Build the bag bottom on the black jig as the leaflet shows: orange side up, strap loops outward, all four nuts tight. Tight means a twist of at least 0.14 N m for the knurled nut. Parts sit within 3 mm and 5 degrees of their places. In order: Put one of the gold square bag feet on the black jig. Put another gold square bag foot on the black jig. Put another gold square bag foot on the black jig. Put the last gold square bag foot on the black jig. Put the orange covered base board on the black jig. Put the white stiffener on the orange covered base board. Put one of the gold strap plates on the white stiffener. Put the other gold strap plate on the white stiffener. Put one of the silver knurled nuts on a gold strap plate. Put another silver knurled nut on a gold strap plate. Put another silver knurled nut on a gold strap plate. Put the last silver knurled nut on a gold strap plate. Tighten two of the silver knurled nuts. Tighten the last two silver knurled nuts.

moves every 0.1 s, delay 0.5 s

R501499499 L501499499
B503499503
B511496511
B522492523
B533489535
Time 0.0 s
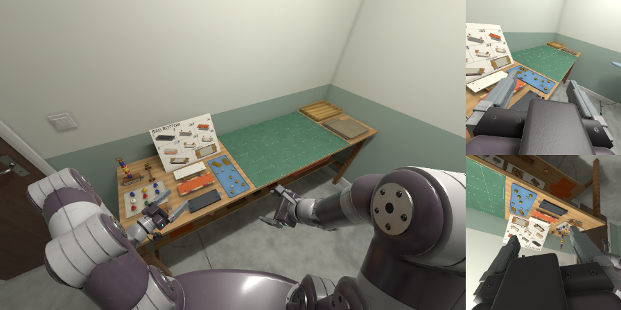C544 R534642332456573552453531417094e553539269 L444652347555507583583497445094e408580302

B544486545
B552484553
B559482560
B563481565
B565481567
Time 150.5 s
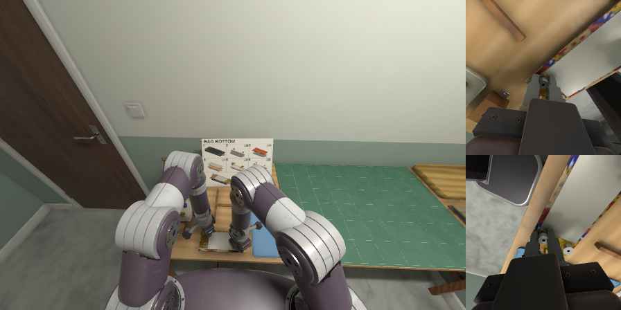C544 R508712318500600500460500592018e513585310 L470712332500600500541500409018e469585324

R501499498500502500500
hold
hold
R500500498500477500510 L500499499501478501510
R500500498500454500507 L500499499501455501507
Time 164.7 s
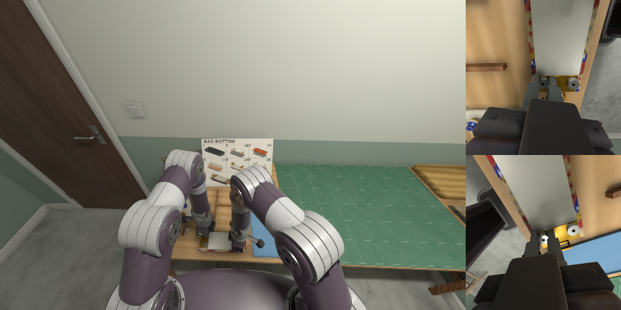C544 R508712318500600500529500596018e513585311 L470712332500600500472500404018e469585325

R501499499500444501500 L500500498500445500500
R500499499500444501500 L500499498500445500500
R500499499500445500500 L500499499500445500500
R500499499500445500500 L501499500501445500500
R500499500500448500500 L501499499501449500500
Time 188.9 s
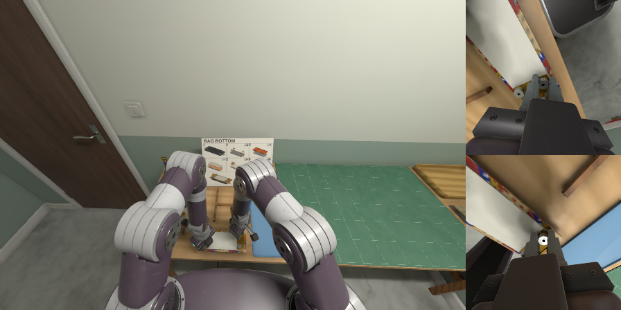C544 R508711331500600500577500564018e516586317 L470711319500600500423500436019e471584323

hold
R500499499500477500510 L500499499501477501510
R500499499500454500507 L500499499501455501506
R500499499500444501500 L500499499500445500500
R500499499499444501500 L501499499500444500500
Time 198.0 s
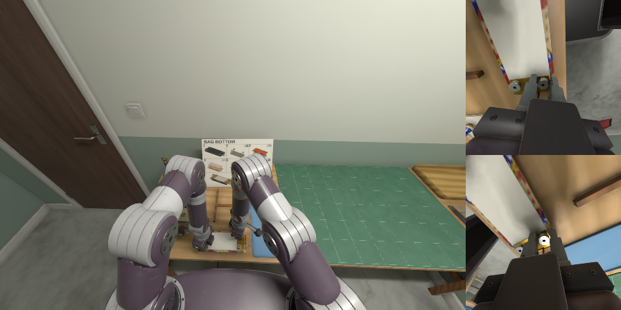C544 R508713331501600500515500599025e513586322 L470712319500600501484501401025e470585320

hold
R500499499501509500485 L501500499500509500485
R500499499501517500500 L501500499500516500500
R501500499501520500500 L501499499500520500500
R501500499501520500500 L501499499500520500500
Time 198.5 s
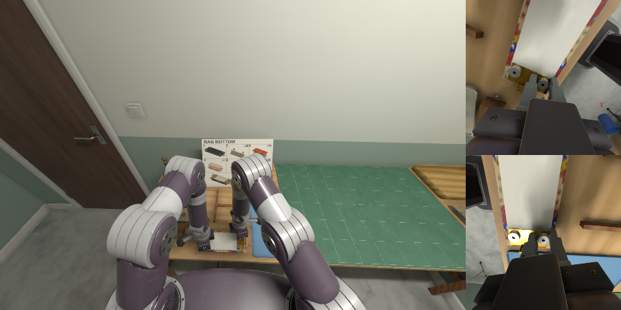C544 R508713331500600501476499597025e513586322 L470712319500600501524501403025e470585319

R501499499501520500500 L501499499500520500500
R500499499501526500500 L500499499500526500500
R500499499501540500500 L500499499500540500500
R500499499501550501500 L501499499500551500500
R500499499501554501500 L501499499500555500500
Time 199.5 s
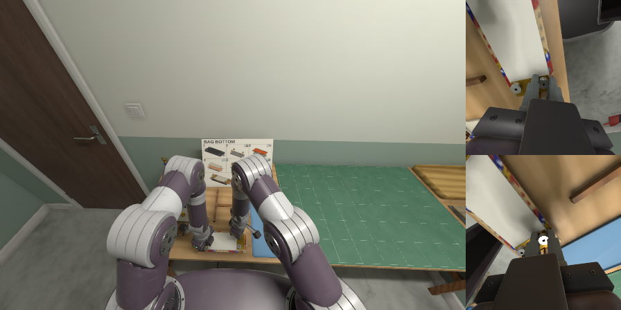C544 R508713332500600501561499579018e514586321 L470712319500600500439500421019e470585319

Re503502493
Re503502492
Re503502492
R500500498
hold
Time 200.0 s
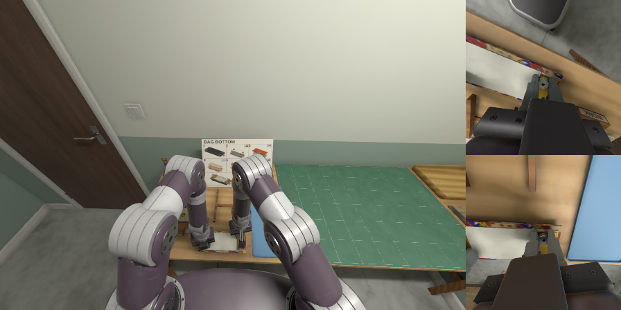C544 R509713331499600502598501518018e514586321 L470712319500600500402500481019e470585320

R500499499500500500500
hold
hold
hold
R500499499500492499510 L500499499500493500510
R500499499500485499507 L500499499500486500506
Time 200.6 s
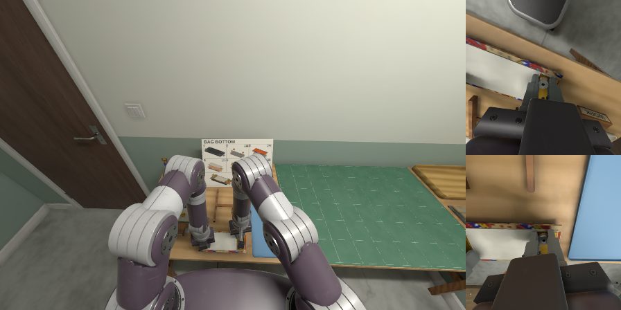C544 R509713331499600502598501518018e514586322 L470712319500600500402500481019e470585320

R500499499500482499500 L500499499500483501500
R500500498500482499500 L500499499500482501500
R500500498500482499500 L500499499500482500500
R500500499501482499500 L500499499500483500500
R500499500501473499500 L501499499500474500500
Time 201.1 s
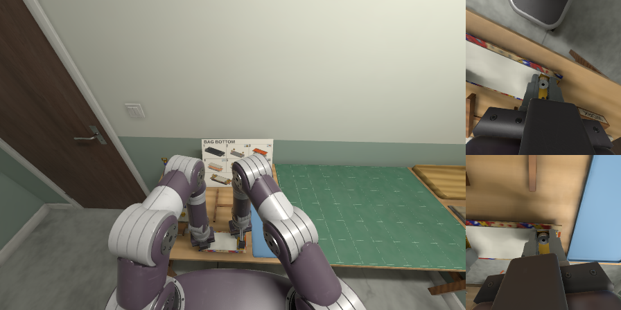C544 R509713331499600502596500528025e514586322 L470712319500600500404501472019e470585320

R500499500501458499500 L501499500501458500500
R501499499501448499500e497500500 L501500500501448500500
R501499499501445499500 L500500499500445500500
R500499499501445499500 L500499498500445500500
R500499499500445499500 L500499499500445500500
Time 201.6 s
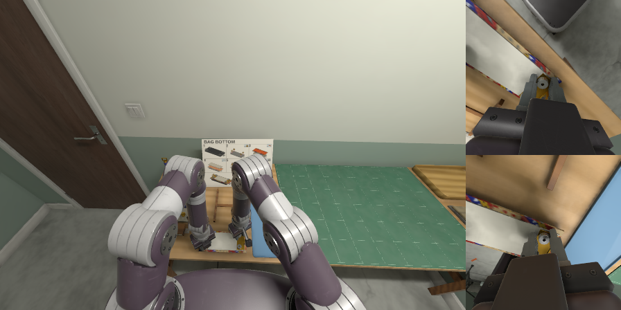C544 R508713331499600501579500561025e514586322 L470712319500600500421500439025e470585320

R500499499500458499500 L500499499500458500500
R501500499500480500500 L500499499500480500500
L501499499500495500500
R500499499
hold
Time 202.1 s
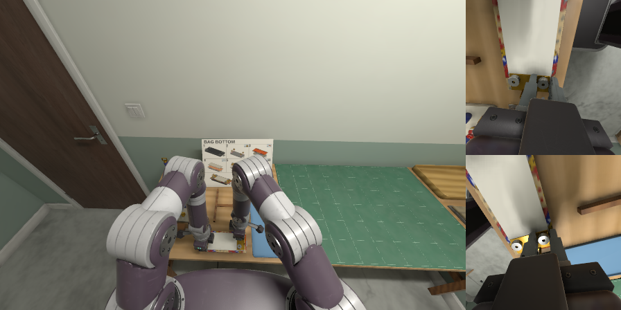C544 R508713331500600502493498600025e514586321 L470712319500600501506501400025e470585319

R500499499500501500485 L500499500500501500485
R501499499500514500500 L500499500500514500500
R501499499500536500500 L500500499500536500500
R501499499500551500500 L500500499500550500500
R500499498500555501500 L500500499500555500500
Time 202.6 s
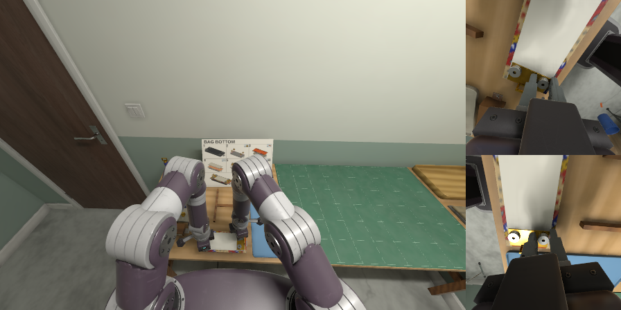C544 R508713331499600502476498597025e514586321 L470712319500600500524500403025e470585319

R500499498500556501500 L500499499500556500500
R500499498500555501500 L500499499500555500500e501501503
R500499498500555501500 L500500499500555500500
R500500497501555501500 L500500499500555500500
R500500497501541501500 L500499499500542500500
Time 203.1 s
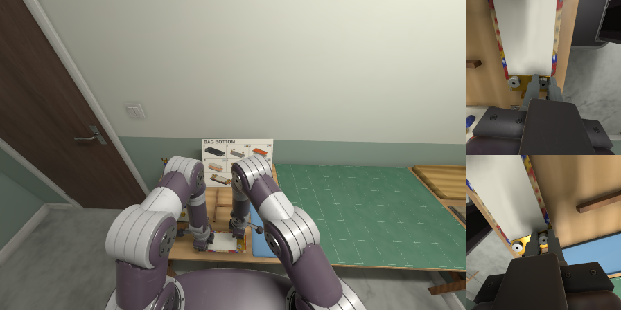C544 R508713331500600501538499592018e513586321 L470712319500600500461500408018e470585319

R500500497501519500500 L500499499500520500500
hold
hold
R500499499500500500500
hold
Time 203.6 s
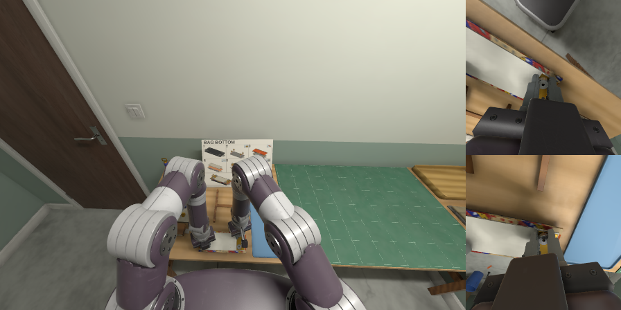C544 R508714332499600501597501523018e514587321 L469713319500600500403500476018e470586319

hold
hold
hold
R500499498501477500510 L500499499501478500510
R500499498501454499507 L500499499501456500507
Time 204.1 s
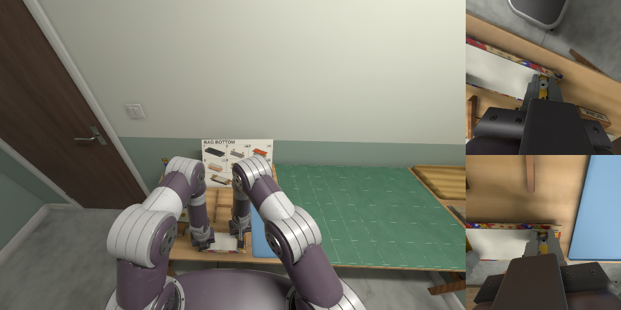C544 R508714332499600501598500518018e514587321 L470713319500600500402500480018e470586319

R500499497500444499500 L500499499500445500500
R500500498500444499500 L500500499500445500500
R501500499500444499500 L500500500500444500500
R501499500500445499500 L501499500500444500500
R500499500500445500500 L501499499500445500500
R500499499500449500500 L500499498500449500500e501500501
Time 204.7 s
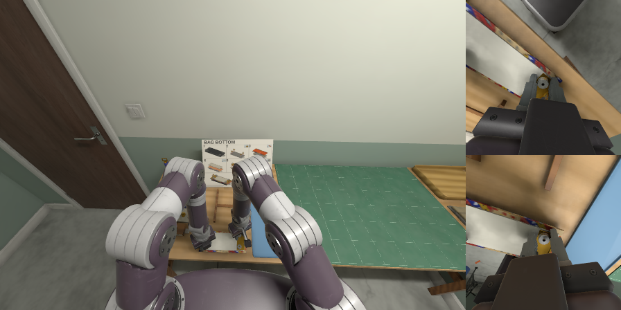C544 R508713331499600502576499565025e514587321 L470713319500600500424500435025e470586319

R501500499500467500500 L500499498500467500500
R500499500 L500499499500487500500
hold
hold
R501499499501523500485 L501499499500523500485
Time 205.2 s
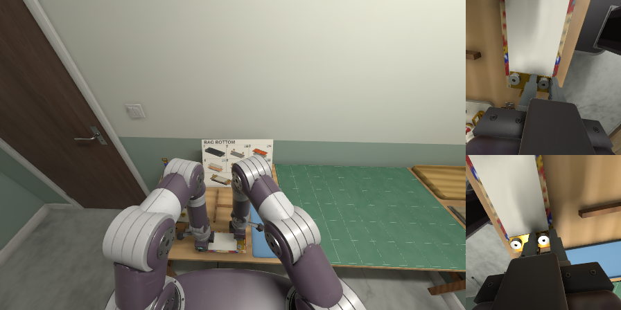C544 R508714331499600501487499599025e514587322 L470713319500600501512501401025e470586318

R501499499501545500500 L501499499500545500500
R500500498500555501500 L500499499500555500500
R500500498500556501500 L500499499500555500500
R500500498500556501500 L500499499500555500500
R500499498500555501500 L500499499500555500500e502500503
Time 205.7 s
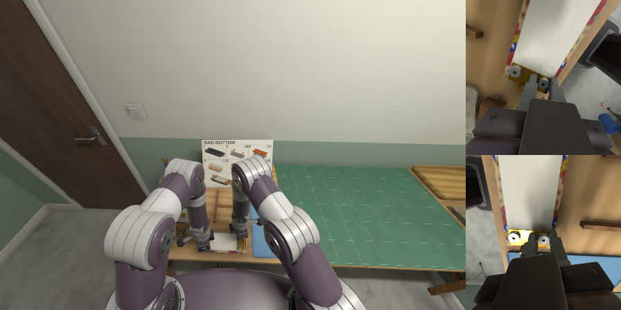C544 R508714331499600501487498599023e514587321 L470714319500600500512500401023e470587318

R500499498500555501500 L500499499500555500500
R500500497500551501500 L500499499500552500500
R500500497500533500500 L500499499500534500500
R500500497501512500500
hold
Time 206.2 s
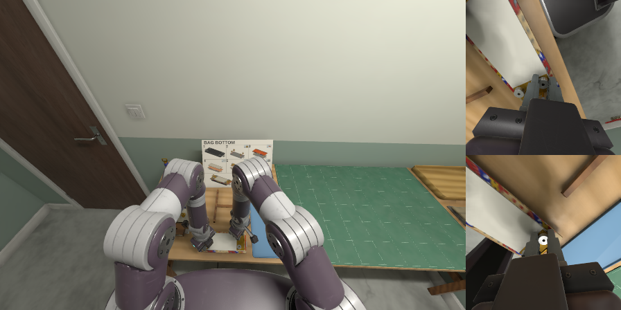C544 R508714332500600501577499564018e514588320 L470714319500600500423500436018e470587319

hold
R500499499500500500500
hold
hold
hold
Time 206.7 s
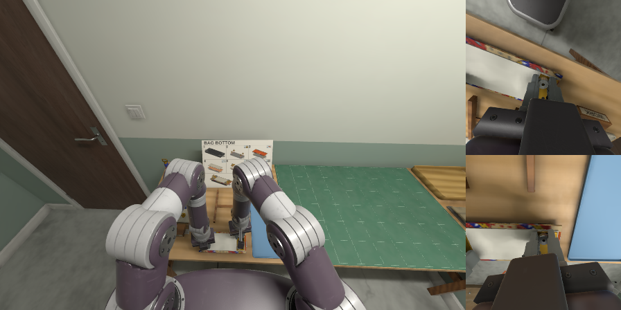C544 R508715331499600502598501519018e514588320 L470714319500600500402500480018e470587319

R500499498500476499510 L500499499500478500510
R500499498500454499507 L500499499500456500507
R500500498500445499500 L500499499501445500500
R500500498500444500500 L500499500501444501500
R501499499500444500500 L501500500500444500500
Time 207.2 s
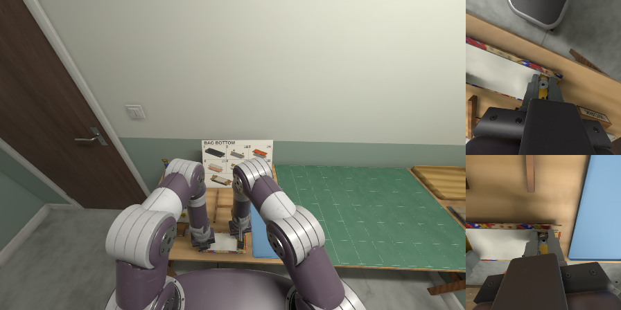C544 R508715332499600501598500518018e514588321 L470714319500600500402500480018e470587319

R501499500500445500500 L501500499500445500500
R500500499500445499500 L500499498500445500500
R500499499501449499500 L500499499500448500500e500500502
R500499500501467500500 L500499500500467500500
L501499499500487500500
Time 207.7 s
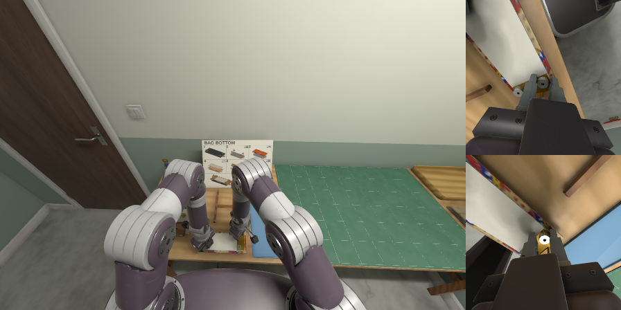C544 R508715331500600501544499590025e514588321 L470714320500600501456500410025e470587318

hold
hold
hold
hold
R501499498500522500485 L500500499500523500484
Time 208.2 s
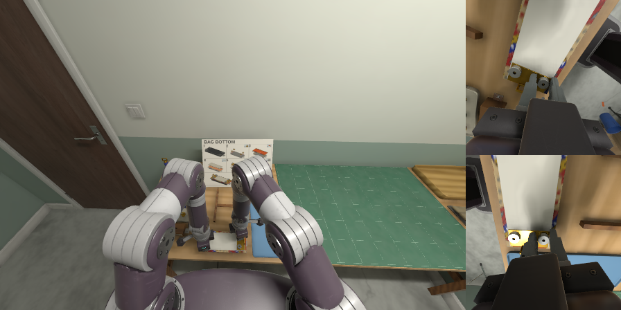C544 R508713331499600502476498597025e514587321 L470713319500600500524500403025e470586318

R501499498500545500500 L500499499500545500500
R500499499500555501500 L500499499500555500500
R500499499500555501500 L500499499500555500500
R500499498500555501500 L500499499500555500500e501500503
R500499498500555501500 L500499499500556500500
R500499498500556501500 L500499499500556500500
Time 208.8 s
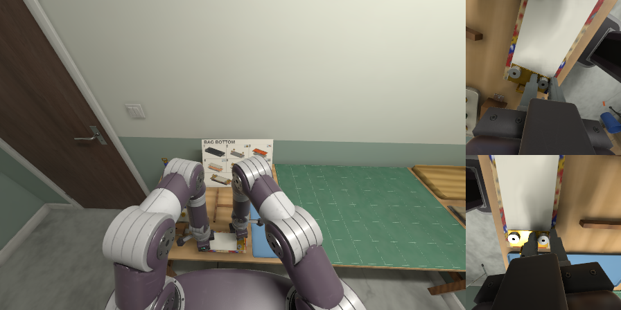C544 R508713331500600502497498600018e514587321 L470713319500600500503500400019e470586318

R500500498500552501500 L500499499500552500500
R500500498500533500500 L500499499500533500500
L500499499500513500500
R500499497501501500500
hold
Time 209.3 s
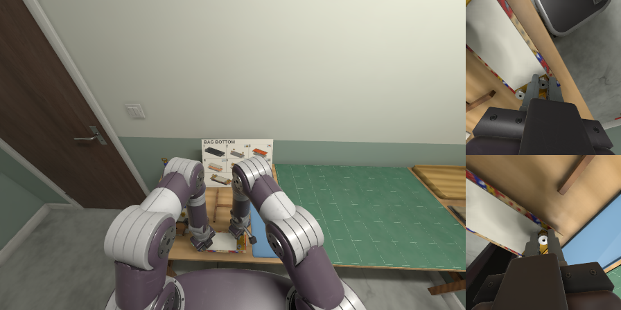C544 R508713331500600501583500556018e514587320 L470713319500600500417500444018e470586318

hold
R500499498500476499510 L500499499500477500510
R500499498500454499507 L500499499501455500507e501500501
R500500498500444499500 L500499499501445500500
R500500498500444500500 L500500499500445500500
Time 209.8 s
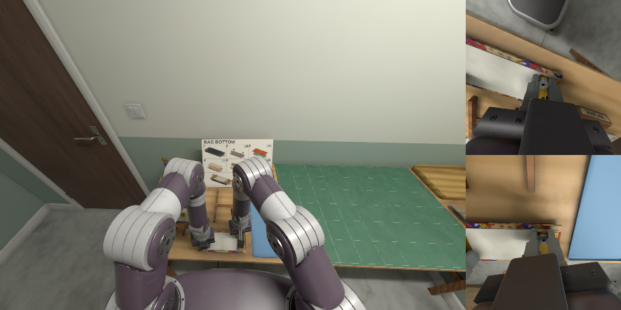C544 R508713331499600502598501518018e514587320 L470713319500600500402500481018e470586318

R501500499500444500500 L500500500500444500500
R501499499500444499500 L501499500500444500500
R500499499500444499500 L501499499500445500500
R500499499500448500500 L500499499500449500500e500500500
R501499499500468500500 L500499499500467500500
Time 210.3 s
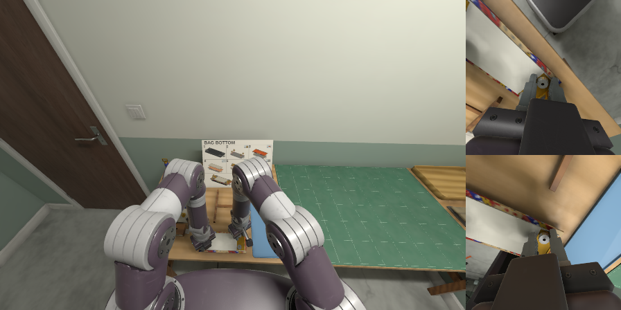C544 R508715331500600501569499572025e514588321 L470714319500600501431500428025e470587318

R501500500501488500500 L500499499500487500500
hold
hold
L501499499
R500499499
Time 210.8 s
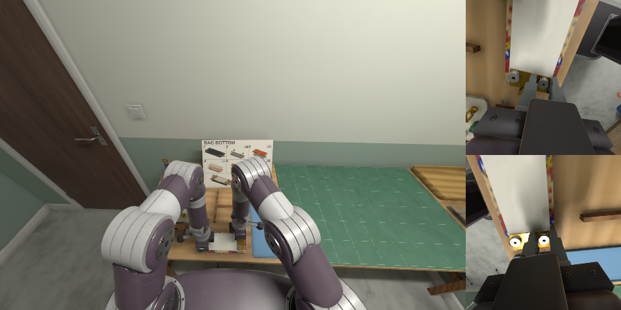C544 R508716331499600501479499598025e514589322 L470715320500600500519500402025e470588318

hold
R500499499500504500485 L500499499500504500484
R501499499500523500500 L500499499500522500500
R501499499500543500500 L500499499500542500500
R500499499500554501500 L500499499500553500500
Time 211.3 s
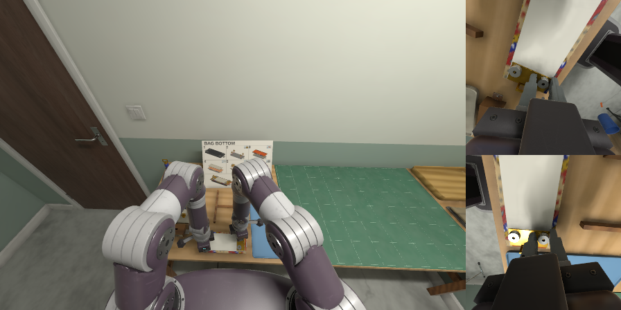C544 R508716331499600502475498597025e514589321 L470715319500600500523500403025e470588317

R500499498500556501500 L500499499500555500500
R500499498500556501500 L500499499500556500500e501500503
R500499498500555501500 L500499499500555500500
R500499498500555501500 L500499499500556500500
R500499497501551501500 L500499499500552500500
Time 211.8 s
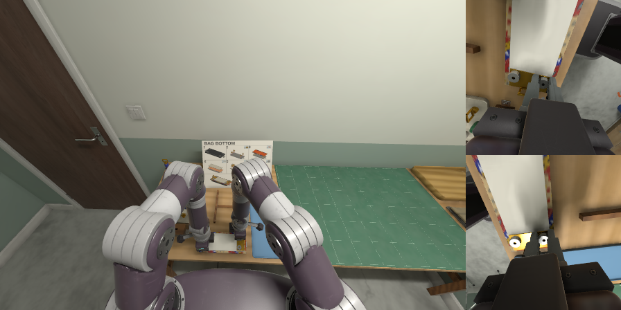C544 R508716331500600502516498599018e514589321 L470715319500600500483500401018e470588317

R500499497501533501500 L500499499500533500500
L500499499501513500500
R500499497500502500500
Re500502496 L500499499500500500500
hold
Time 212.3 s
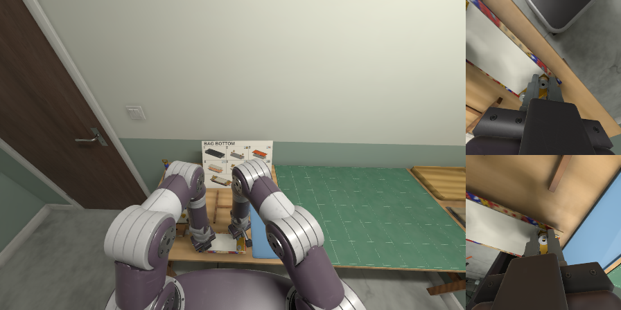C544 R508716332500600501592500538018e514590321 L469716319500600500408500461018e470589318

hold
R500499499500500500500
hold
hold
hold
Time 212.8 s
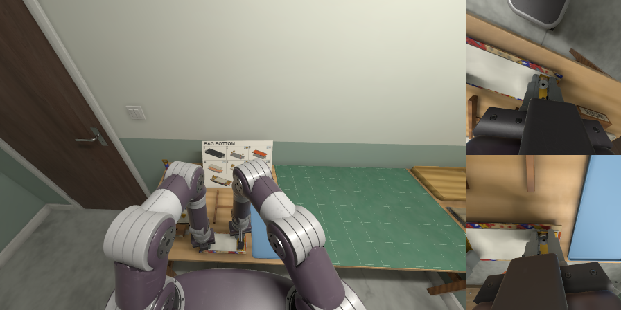C544 R508716331499600501598500518018e514590320 L470716319500600500402500480018e470589318

R500499498501476500510 L500499499500478500510
R500499498501453499507 L500499499500455500507
R500499498500444499500 L500499499500445500500
R500500498500444499500 L500499499500445500500
R500500499500444499500 L500499499500444500500
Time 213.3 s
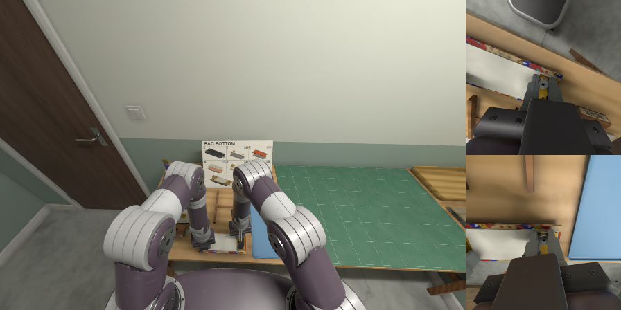C544 R508716332499600501598500518018e514590320 L470716319500600500402500480018e470589318

R500499500500445500500 L500499499500445500500
R501499499500445500500 L500499499500445501500
R501500499500448499500 L501499500500448501500
R500499500500467499500 L501499500500467500500
R500499499500488500500 L500499499500488500500
